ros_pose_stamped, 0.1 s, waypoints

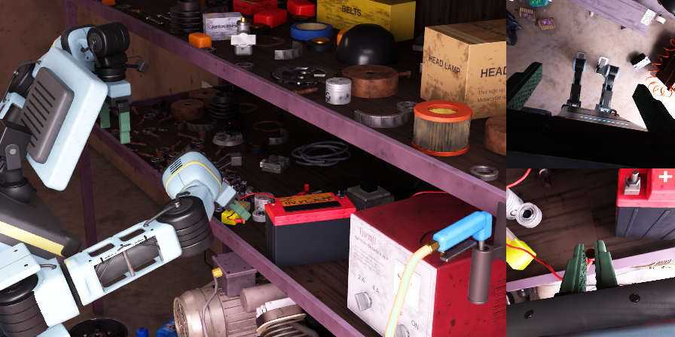R 694 7 93, 66 -2 -75, -2 -100 1, 11. L 422 108 329, -1 -1 -100, 0 -100 1, 110. Camera -207 -1604 977, 46 80 -38, 86 -50 -1
right_pose: {position: {x: 0.6942, y: 0.0074, z: 0.0931}, orientation: {x: 0.937, y: -0.008, z: 0.350, w: 0.008}}
right_gripper: {position: 0.0111}
left_pose: {position: {x: 0.4221, y: 0.1076, z: 0.3285}, orientation: {x: 1.000, y: 0.000, z: -0.004, w: 0.003}}
left_gripper: {position: 0.1100}

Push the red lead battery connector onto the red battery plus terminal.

right_pose: {position: {x: 0.6932, y: -0.0108, z: 0.1525}, orientation: {x: 0.938, y: 0.017, z: 0.347, w: 0.001}}
right_gripper: {position: 0.0002}
left_pose: {position: {x: 0.4223, y: 0.1078, z: 0.3284}, orientation: {x: 1.000, y: 0.000, z: 0.000, w: 0.001}}
